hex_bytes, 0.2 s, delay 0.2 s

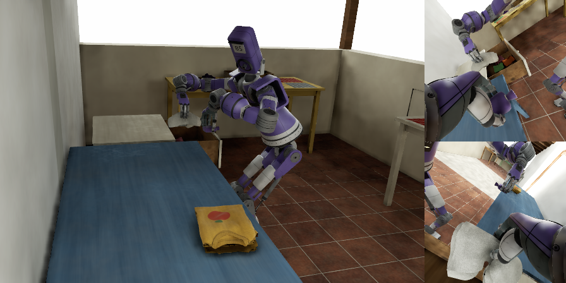R -139 618 2269, 0 100 0, 27 0 -96, 15, tips 10 33 124, 20 63 126, 4 65 126, -12 64 121. L 17 597 1964, 0 100 0, 43 0 -90, 46, tips 16 -17 124, 21 -78 126, 4 -78 124, -12 -77 122. Base. Camera 1560, 1 32 95, 100 -5 0

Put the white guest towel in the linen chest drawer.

800800800800800800FDC800800800800800800800800800800800800800800800800800800AE68008008008008008008008008008008008007FF681800
